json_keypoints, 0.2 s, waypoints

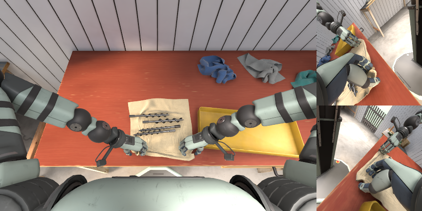R 237 -132 876, -24 0 -97, 0 100 0, 35, tips 13 16 104, 17 63 105, 3 63 105, -11 63 102. L 236 90 875, -17 0 -98, -7 100 1, 35, tips 13 -15 104, 18 -63 105, 4 -63 105, -10 -63 102. Base. Head 0 62. Camera 118 0 1515, 47 0 -88, 0 -100 0
{"right": {"points": [265.9, -131.1, 992.1, 237.2, -159.2, 875.7, 237.1, -104.3, 875.5], "thumb": [13.1, 15.6, 104.5], "index": [17.4, 63.0, 104.9], "middle": [3.5, 63.3, 104.9], "ring": [-10.5, 62.9, 102.5]}, "left": {"points": [256.3, 89.9, 993.5, 233.5, 117.4, 875.7, 237.6, 62.6, 874.9], "thumb": [13.1, -15.5, 104.4], "index": [17.9, -63.0, 105.0], "middle": [3.5, -63.1, 105.5], "ring": [-10.5, -63.0, 102.5]}, "base": [0.0, 0.0, 0.000], "head": [0.001, 1.082]}

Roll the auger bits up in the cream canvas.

{"right": {"points": [266.8, -132.8, 1004.4, 239.5, -160.9, 887.7, 239.5, -105.8, 887.4], "thumb": [12.9, 15.2, 104.3], "index": [17.5, 63.1, 105.1], "ring": [-10.5, 63.0, 102.4]}, "left": {"points": [256.6, 92.3, 998.6, 234.1, 119.7, 880.7, 238.4, 64.9, 880.0], "thumb": [13.0, -14.9, 104.2], "index": [17.7, -63.6, 105.2], "middle": [3.3, -63.5, 105.2], "ring": [-10.4, -62.7, 102.4]}, "base": [-0.1, 0.0, 0.000], "head": [0.004, 1.080]}
